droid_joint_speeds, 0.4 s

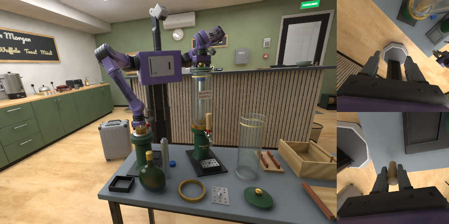R joints 107 29 19 108 80 30 1, 404 -250 73, 0 1 -100, 88 -48 0, 25. L joints 132 34 55 102 95 91 27, 486 135 421, 0 0 -100, 0 -100 0, 60. Torso joints 838. Base. Camera 1296 -340 498, -91 29 -29, 32 95 -7

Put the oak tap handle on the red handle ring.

[0.44, 0.18, 0.18, 0.03, 0.49, 0.51, -2.11, 1.00, 0.00, 0.00, 0.00, 0.00, 0.00, 0.00, 0.00, 0.36, 0.000, 0.000, 0.000, 0.000]
